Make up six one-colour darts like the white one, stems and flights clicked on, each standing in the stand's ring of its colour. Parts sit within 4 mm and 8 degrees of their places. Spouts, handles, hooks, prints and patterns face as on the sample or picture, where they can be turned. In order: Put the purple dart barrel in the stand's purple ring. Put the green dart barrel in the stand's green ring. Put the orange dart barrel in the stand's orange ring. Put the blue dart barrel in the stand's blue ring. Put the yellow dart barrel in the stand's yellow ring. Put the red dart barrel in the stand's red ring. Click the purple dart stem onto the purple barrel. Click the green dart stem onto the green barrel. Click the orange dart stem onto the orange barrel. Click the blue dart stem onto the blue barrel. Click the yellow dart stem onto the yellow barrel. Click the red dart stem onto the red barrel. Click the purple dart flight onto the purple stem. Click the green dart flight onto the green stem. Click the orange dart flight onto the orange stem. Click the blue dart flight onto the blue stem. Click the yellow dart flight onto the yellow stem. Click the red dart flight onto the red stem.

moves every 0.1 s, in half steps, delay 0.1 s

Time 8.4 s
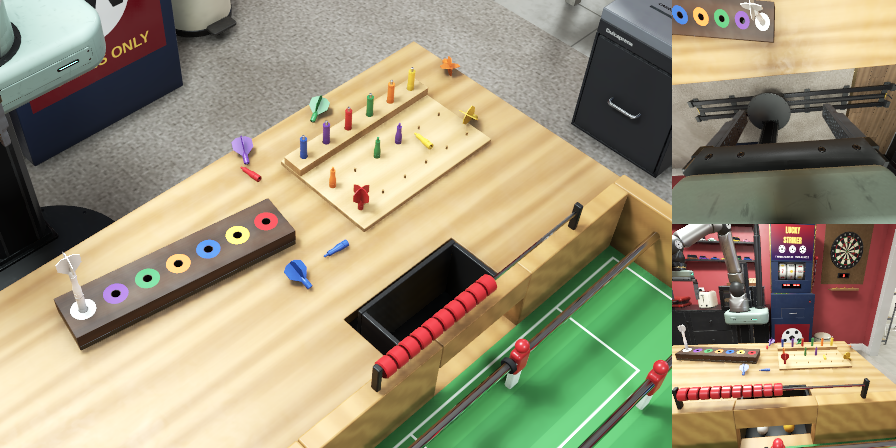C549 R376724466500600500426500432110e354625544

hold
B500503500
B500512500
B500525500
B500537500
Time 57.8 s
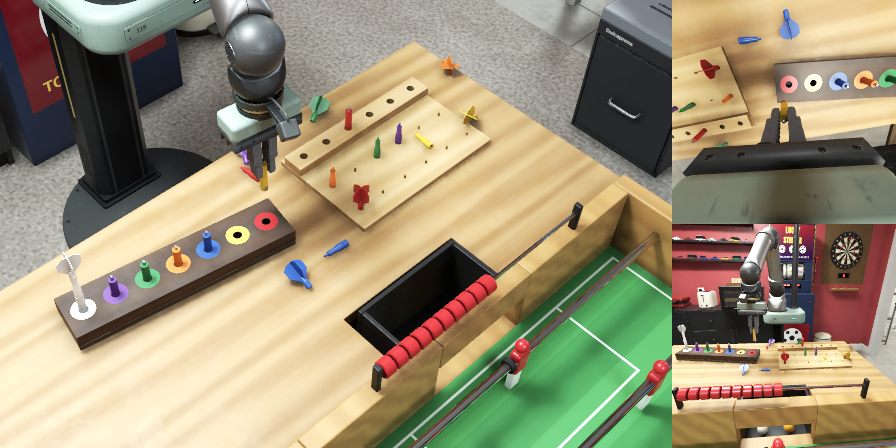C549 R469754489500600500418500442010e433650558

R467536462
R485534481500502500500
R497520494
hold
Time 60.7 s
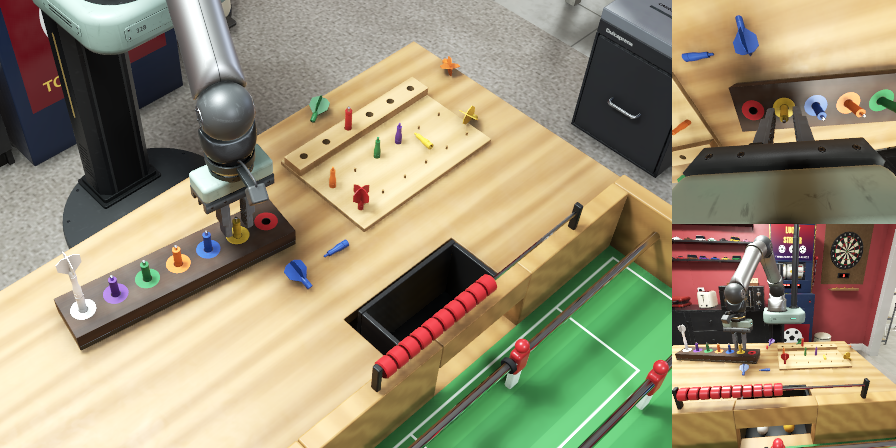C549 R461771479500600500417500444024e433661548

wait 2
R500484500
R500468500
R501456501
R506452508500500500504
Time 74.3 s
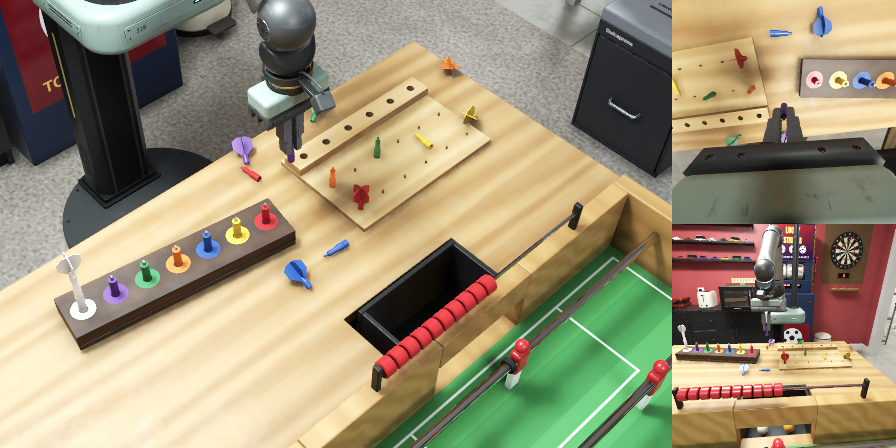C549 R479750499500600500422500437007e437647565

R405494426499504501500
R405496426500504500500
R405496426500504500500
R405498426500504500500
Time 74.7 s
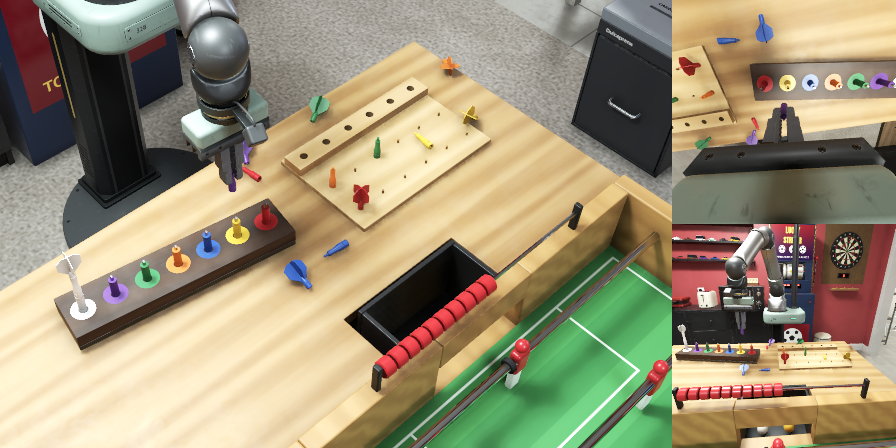C549 R460749484500600500421500439007e428648557

R404502424500504500500
R404502424500504500500
R405506426500504500500
R408510428499504501500
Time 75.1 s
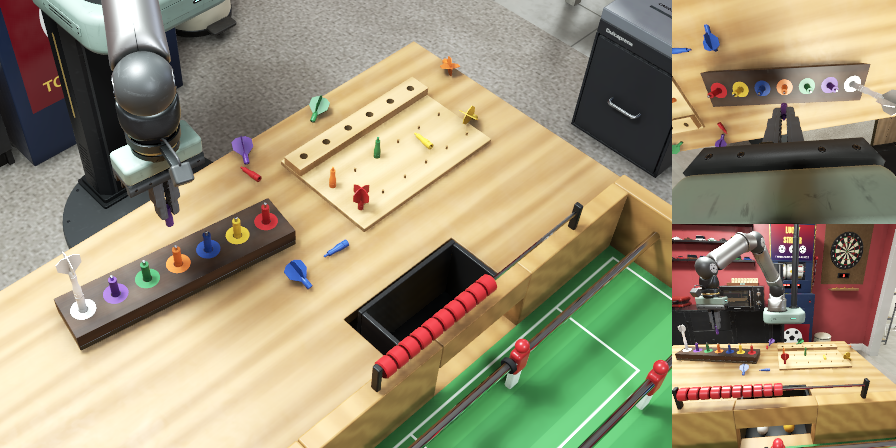C549 R437749465500600501419500442007e420655548

R422514438499504501500
R438516452
R460522470500502500500
R482524484
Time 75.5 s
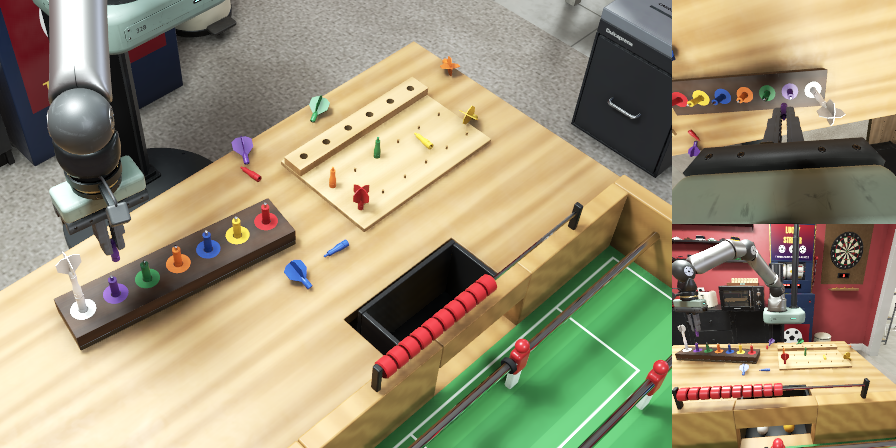C549 R421752453500600501417500444007e413664539

R494516495
R499504499
hold
hold
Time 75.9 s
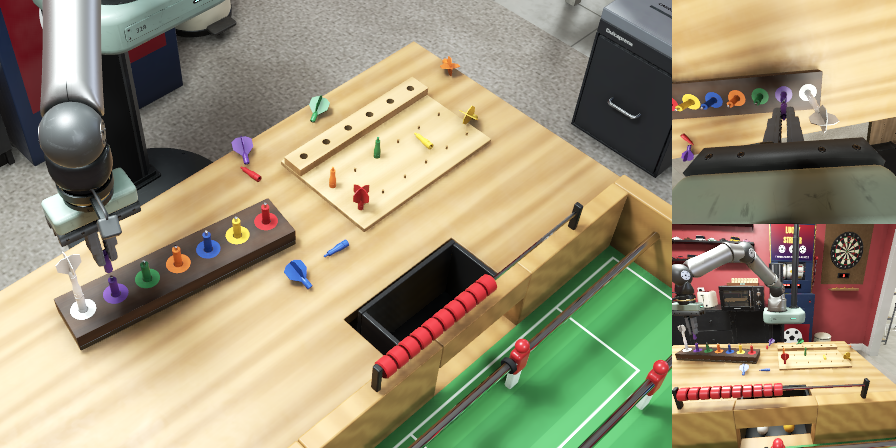C549 R419755452500600501417500444007e411667536

R501506501
R500510500
R500512500
R500510500
R500510500
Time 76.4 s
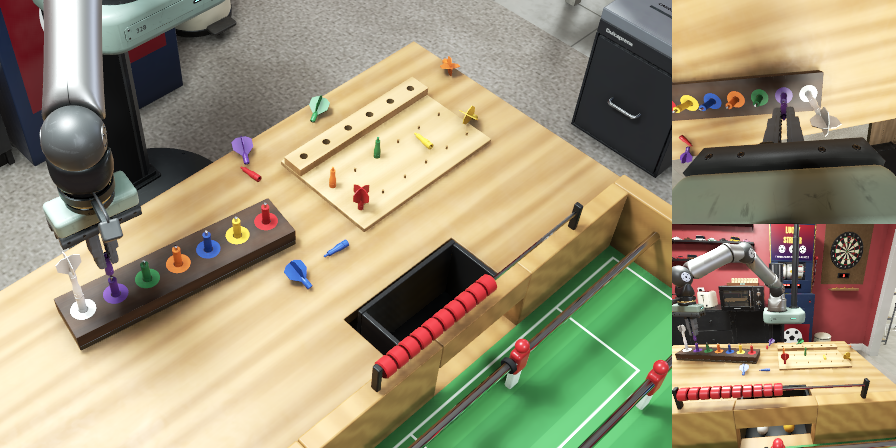C549 R420757452500600500417500444007e411668536

R500508500
R500506500
R500506500
R500510500
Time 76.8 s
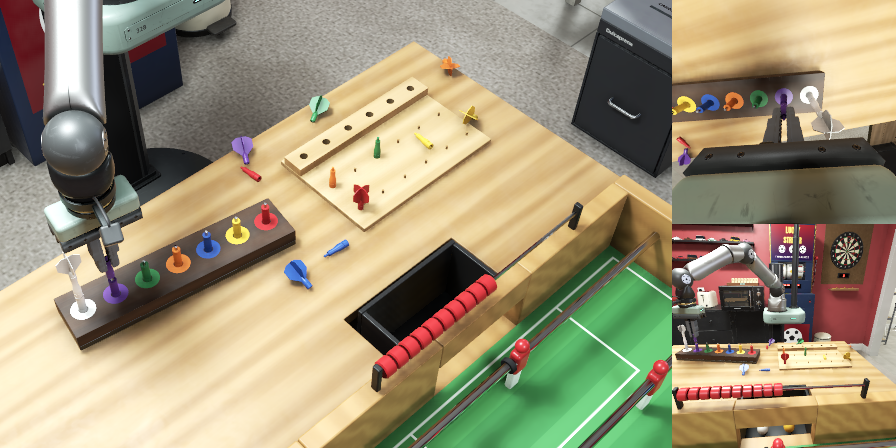C549 R420759452500600501417500444007e412668536

R500510500
hold
hold
hold
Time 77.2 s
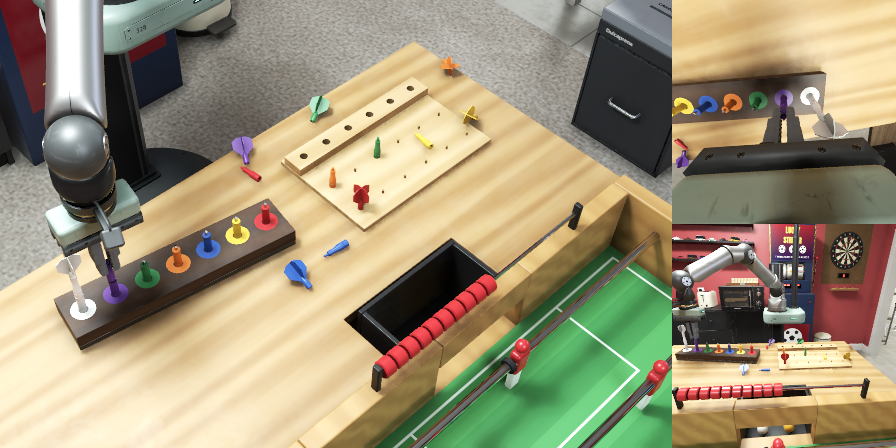C549 R420760452500600501417500444007e412669535

R500508500
R500516500
R501522501
R501528501
hold
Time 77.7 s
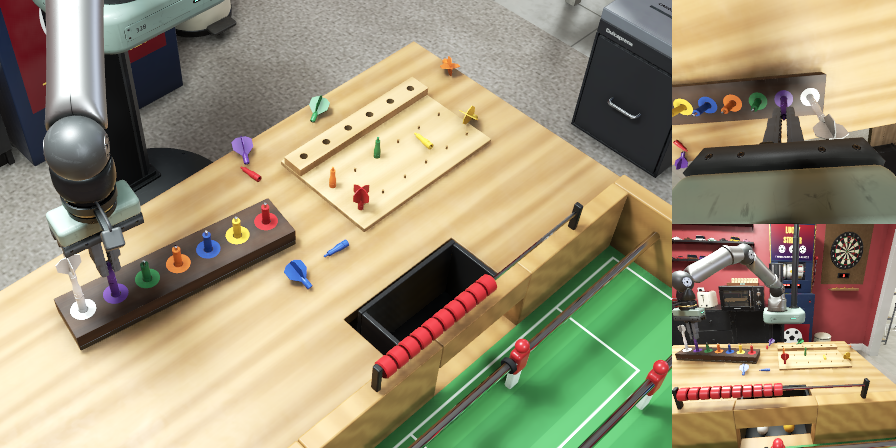C549 R420761451500600500417500444007e412669535

hold
hold
R500516503
R500506503
R499502501
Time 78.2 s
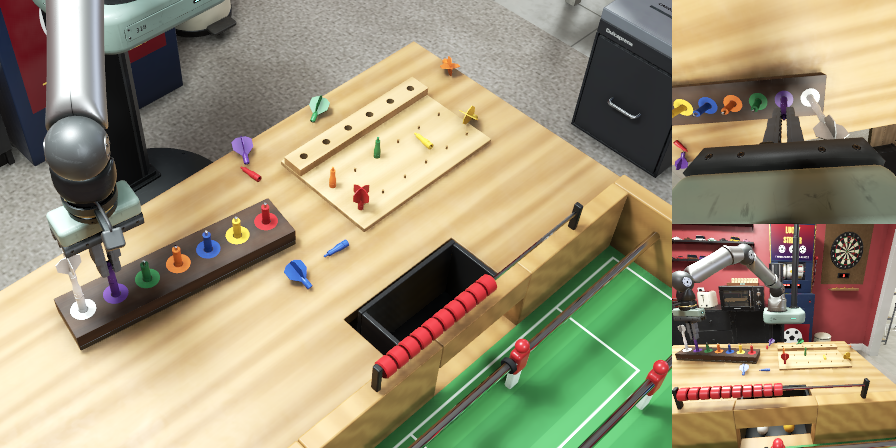C549 R420761451500600500417500444007e412669535

R499500501500500500517
hold
hold
hold
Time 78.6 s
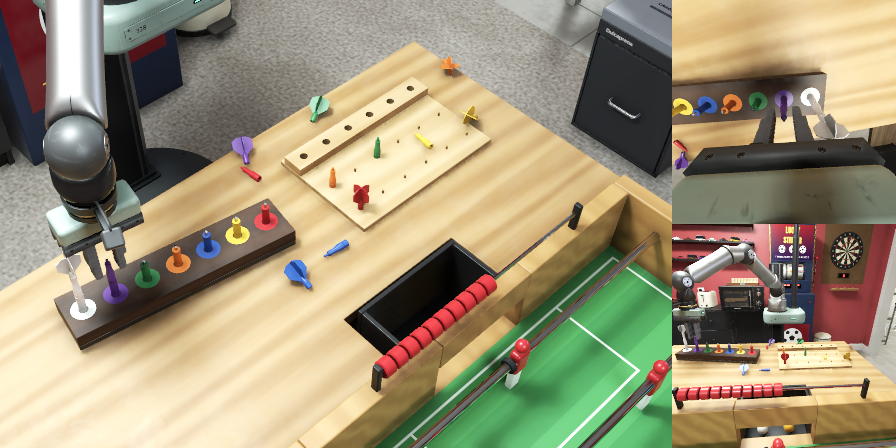C549 R420761452500600500417500444024e412669535

R500496500
R500482500
R501468501
R509460508
